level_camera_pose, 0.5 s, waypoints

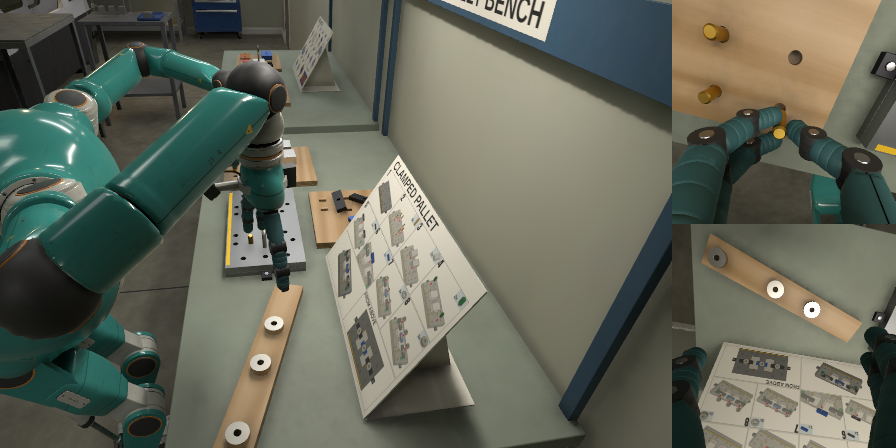R -89 403 520, 0 100 0, -40 0 92, 126, tips 0 -75 146, 12 74 147, -12 74 147. L -285 596 1186, -1 100 0, 40 0 -92, 2, tips 0 10 146, 12 -10 147, -12 -9 146. Base. Camera 663, 2 56 83, 100 -3 0
R478601380500600500460500592126t500500500i500500500m500500500 L429649546499600500540500408002t500500500i500500500m500500500 B500500500

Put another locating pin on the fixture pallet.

L438629528500600500530500405000t500498499i500503499m500501500
